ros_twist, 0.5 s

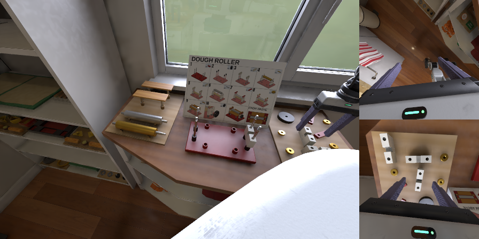R 185 -705 934, 0 0 -100, 74 67 0, 91. L 360 340 1063, 0 0 -100, 13 -99 0, 128. Head -30 45. Camera 140 -41 1366, 61 -35 -71, -50 -87 0

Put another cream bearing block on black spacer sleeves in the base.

right_twist: {linear: {x: -0.002, y: 0.001, z: -0.075}, angular: {x: 0.00, y: 0.00, z: 0.01}}
right_gripper: {position: 0.051}
left_twist: {linear: {x: 0.000, y: 0.000, z: 0.000}, angular: {x: 0.00, y: 0.00, z: 0.00}}
left_gripper: {position: 0.128}
head: {pan: 0.00, tilt: 0.00}
